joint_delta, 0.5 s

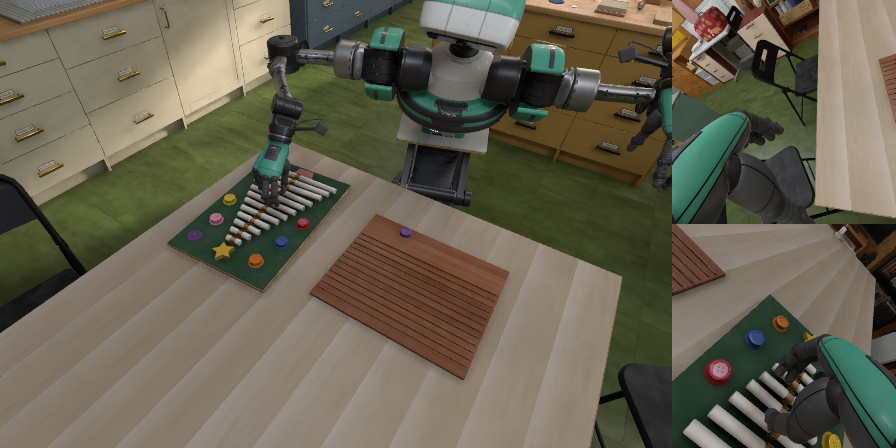R joints 123 99 -107 126 65 -61 39, 488 -390 86, 0 0 -100, 99 -12 0, 38, tips 15 21 124, 24 74 126, 7 74 125, -10 41 66, -22 40 59. L joints 116 86 -58 119 86 -99 40, 454 366 318, 0 0 -100, -98 -18 0, 96, tips 15 12 123, 21 -106 124, 4 -106 125, -13 -107 122, -28 -104 102. Torso joints 128. Base. Camera 1214 -52 760, -69 -17 -70, -26 97 2

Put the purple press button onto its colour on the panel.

R462359529592442446694501t500500500i500501500m500500500r500500499l501499501
